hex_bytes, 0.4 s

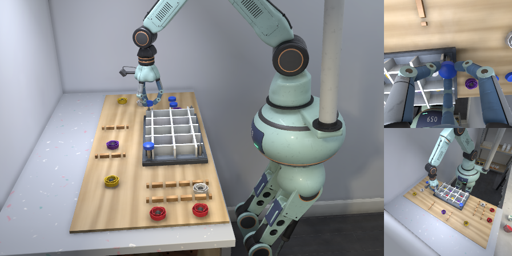R -168 585 1391, 0 100 0, 49 0 87, 29, tips 0 -23 146, 19 11 146, -20 11 146. Base. Camera 685, 0 45 89, 100 0 0

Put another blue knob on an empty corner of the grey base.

81080684F7F17E77FDE59800800800800800800800800800800800800
